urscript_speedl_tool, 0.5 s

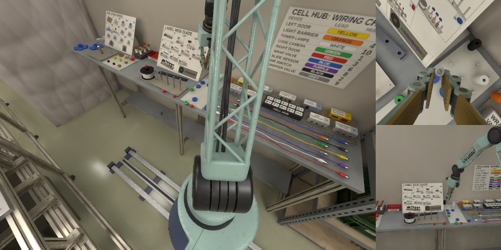R 114 468 900, -2 96 27, 99 -2 15, 16. Base. Camera 612, 0 77 63, 100 0 0

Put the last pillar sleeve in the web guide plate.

speedl(in_tool([-0.076, -0.207, -0.075, 0.26, 0.01, -0.96]), a=5)
rq_move(243)
set_base([0.000, 0.000, 0.000])
